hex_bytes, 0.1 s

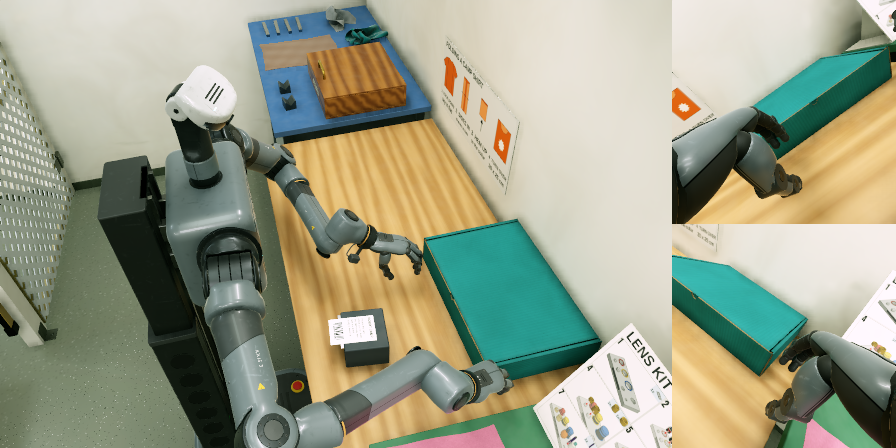R 245 1117 636, 3 97 23, 90 -13 41, 58, tips 16 10 124, 27 84 125, 6 84 125, -16 84 121. L 112 1125 987, 25 96 -9, -96 24 -11, 54, tips 17 -12 124, 27 -82 125, 6 -82 125, -16 -82 121. Base. Camera 1214, -4 69 72, 100 6 0

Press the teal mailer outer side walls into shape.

7FB8188318008008006608008008008008008008008008008008008006F38047EC7D182C82A69B7FF80C8008008008008008008007FE7F3800800800800
